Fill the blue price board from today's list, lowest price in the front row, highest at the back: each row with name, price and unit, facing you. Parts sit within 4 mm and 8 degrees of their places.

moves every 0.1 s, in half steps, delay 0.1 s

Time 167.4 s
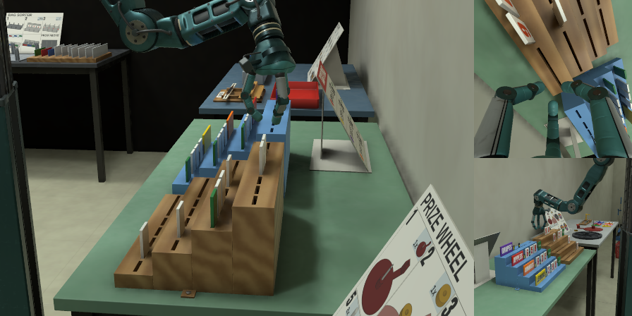C517 R512573550500600501461499592033t500475652i522512652m478513653e444531582

R486512408498500499500
R489516425
R490518444
R494520468
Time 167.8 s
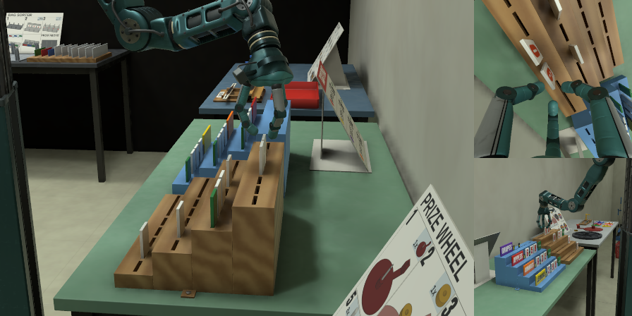C517 R510576534500600501461499592033t500475652i522512652m478513653e444529576

R496522489
R499516502
hold
hold
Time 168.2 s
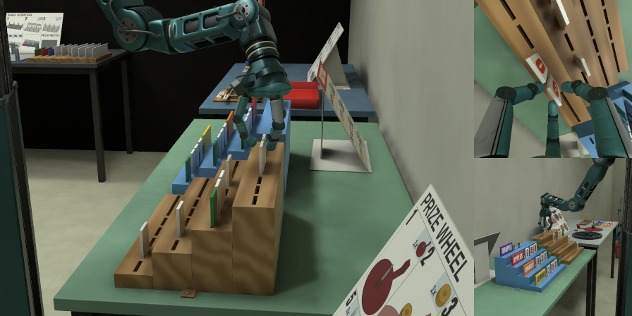C517 R509580530500600501461499592033t500475652i522512652m478513653e443529575

hold
Rt500506501i495497501m505497501
Ri494496500
R500500500t500507500i493496499m505497500
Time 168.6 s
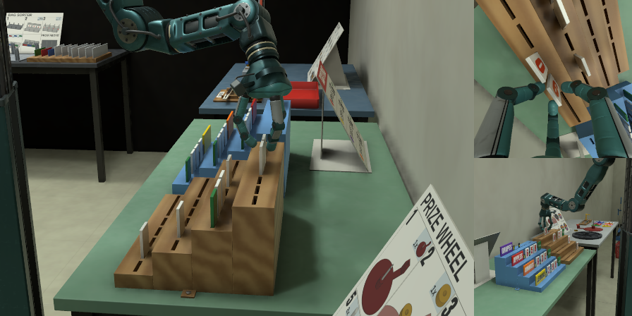C517 R509580530500600500461500592026t500479653i519511653m481511654e443529575

Rt500507499i492495497m507496498
Ri492495497
Rt500503500i492496497m504498499
Ri493496498
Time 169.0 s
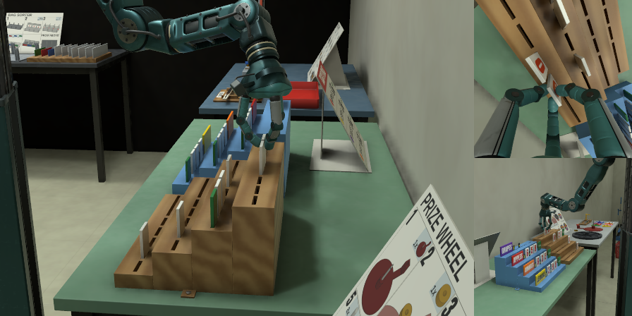C517 R509580530500600500461500592012t500485652i511506650m487508652e443529575

Rt500501500i493496497m502499500
Rt500502500i493496497m504498500
Rt500503499m505497499
Rt500504499m506497499
Rt500504498m506496497
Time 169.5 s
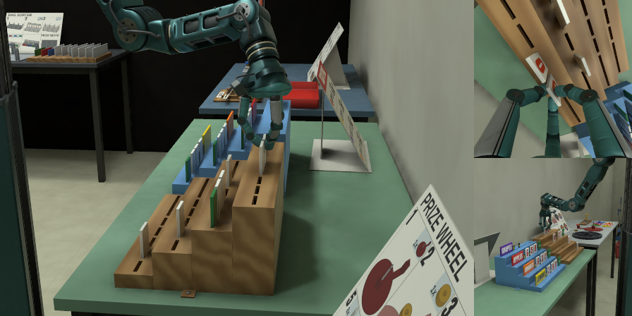C517 R509580530500600500461500592010t500486653i510506651m488507654e443529575

R500498500t500505497
R500484500
R499466502
R499446511
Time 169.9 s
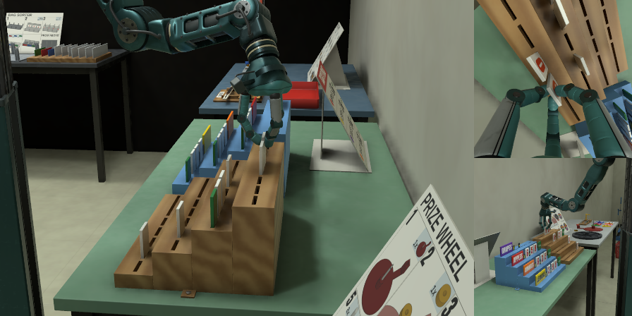C517 R509577530500600500461500592009t500487652i510506651m489506653e443529575

R498432526
R498428553
R498436580
R502450598
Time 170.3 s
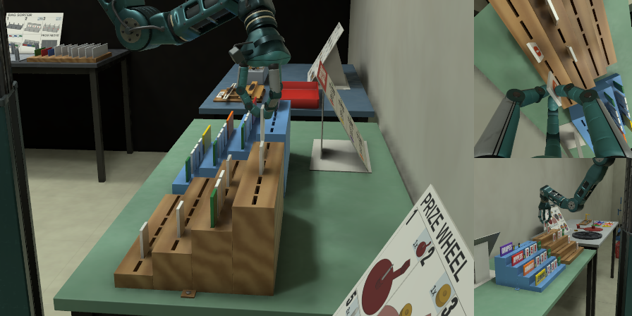C517 R509563540501600500461500592009t500487652i510506651m489506653e444530579

R508464607502500501500
R516478611504502502500
R520488611
R523490610
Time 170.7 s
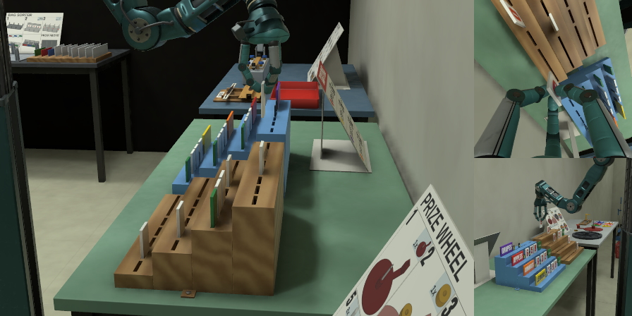C517 R511557562501600501462499593009t500487652i510506651m489506653e447530588

R523492610
R523490610503500499500
R523490610
R523490610
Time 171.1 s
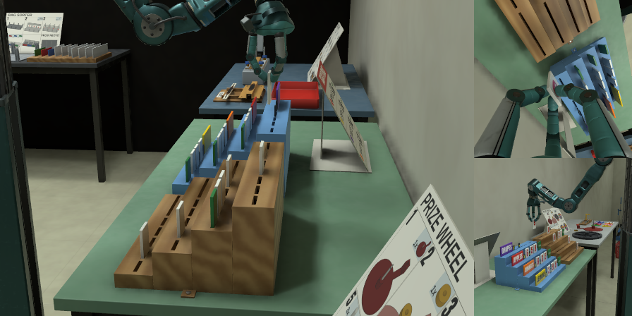C517 R516555585501600502462499593009t500487652i510506651m489506653e450528598

R525490611
R523490610
R523492610
R523492610500498500500
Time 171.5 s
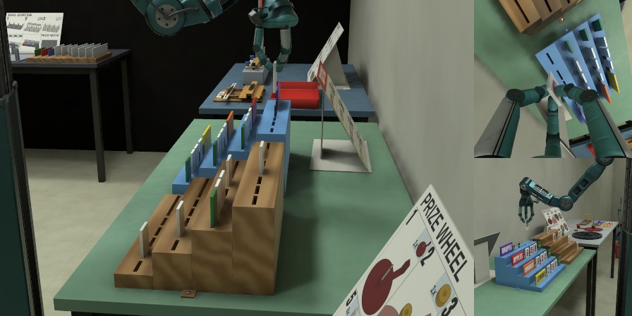C517 R521553608501600502462499593009t500487652i510506651m489506653e455523609

R520496611
R513512607500500500500
R506532599
R501556579500500500500
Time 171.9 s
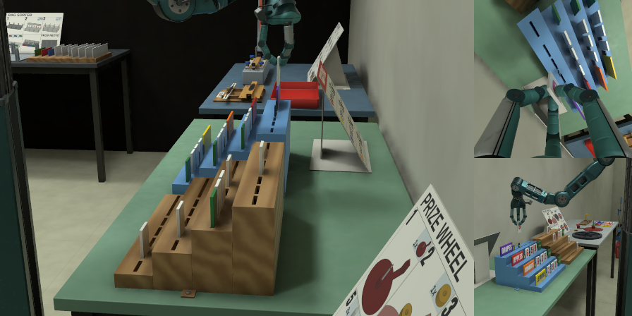C517 R524556630500600501462499592009t500487652i510506651m489506653e458516621

R497572555
R495572531
R497562514
R498548504
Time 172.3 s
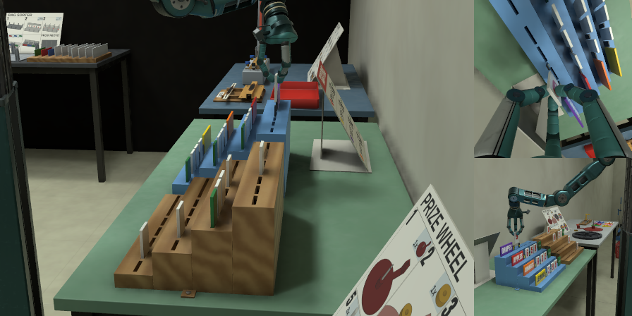C517 R523570639500600501462499592009t500487652i510506651m489506653e457515625

R500534500
R500518500
hold
hold
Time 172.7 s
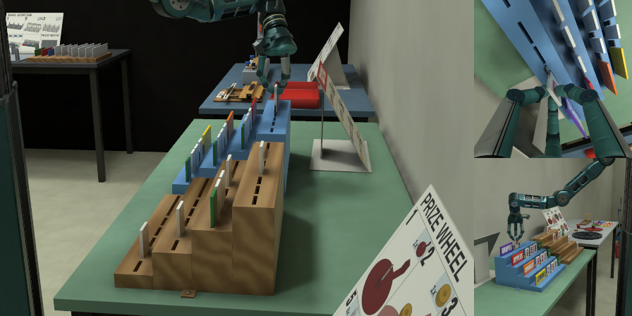C517 R523575639500600501462499592009t500487652i510506651m489506653e457516624

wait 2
R501502498
hold
R502506501
R501508503
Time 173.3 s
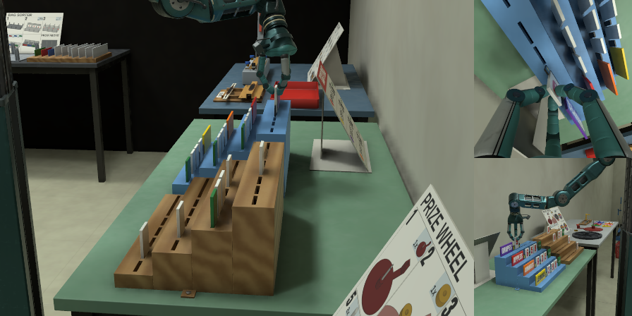C517 R523575638500600501462499592009t500487652i510506651m489506653e457516624

R499510502
R500510500
R500508500
hold
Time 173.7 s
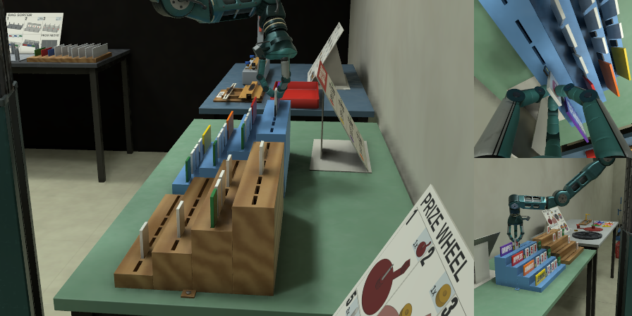C517 R523577639500600501462499592009t500487652i510506651m489506653e458515625

hold
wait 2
R500508500t500499500i496498498m499500499
R500514500t500499500i499500500m501500500
R500514500i501500500m499500500
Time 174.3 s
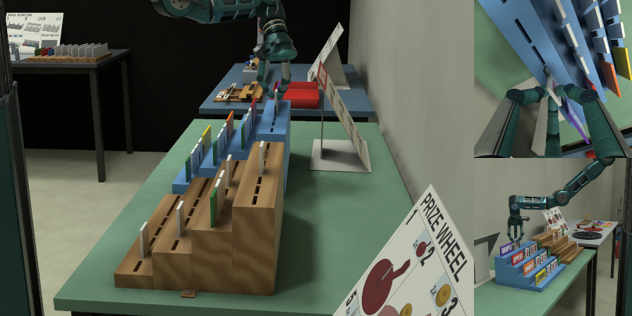C517 R523579639500600501462499592010t500486652i511506651m488507653e458515625

R500508500t500499500i501501500m499501500
Rt500498500i502501500m498501500
R500498500t500497500i502501500m497502500
R500486500t500491500i509505500m491505500
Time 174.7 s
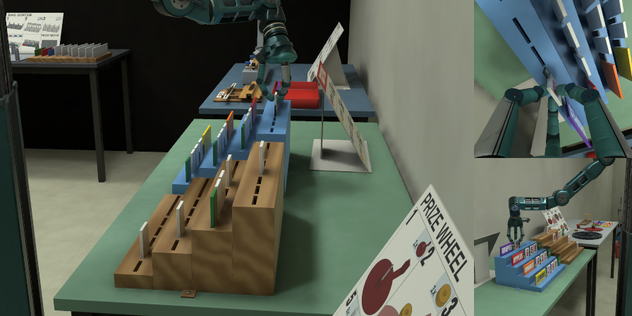C517 R523580639500600501462499592015t500484652i513508651m486508653e458515625

R498474495t500491500
R496472473i507504501
R490476448
R484482420
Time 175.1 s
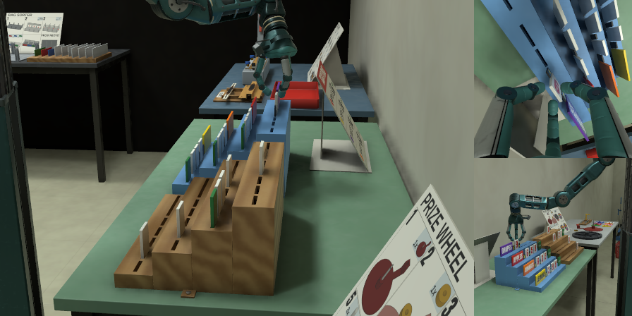C517 R523575634501600501462499592032t500475652i521512652m479512653e455519621

R480490402
R475500393
R473506394
R469512397
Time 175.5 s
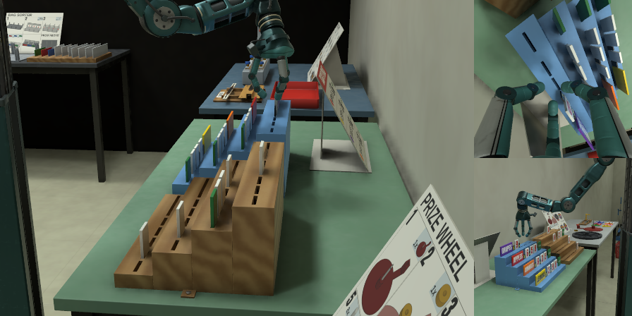C517 R518574615501600501462499592033t500475652i521512652m478512653e450526613

R468514399497502501500
R467516396
R467516396
R466516398
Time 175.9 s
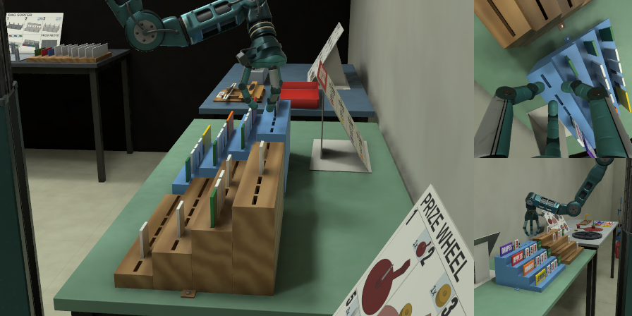C517 R511577591500600501462499593033t500475652i521512652m478512653e440534600

R466516398
R466516398
R466516398
R467518396
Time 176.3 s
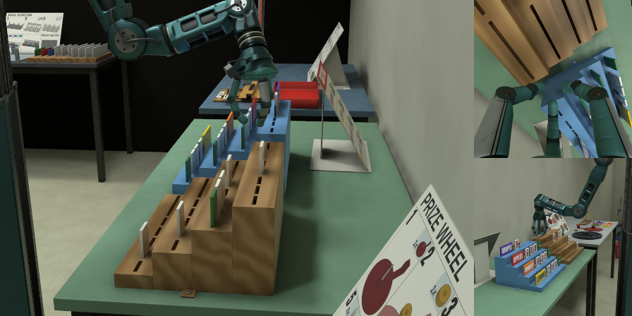C517 R504580570500600501462499593033t500475652i521512652m478512653e433537592

R469518397498498499500
R466518398
R466518400
R468520408
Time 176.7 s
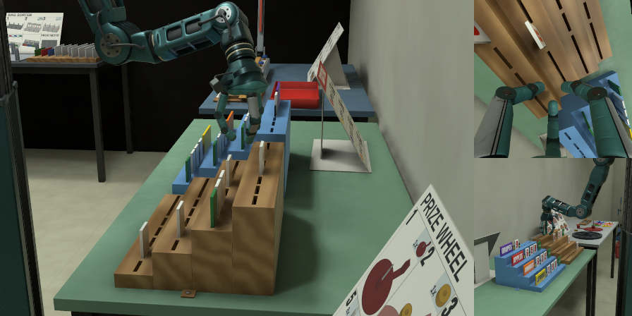C517 R497584549500600501462500592033t500475652i521512652m478512653e429538586

R473520417
R477518430
R483518444
R489520468
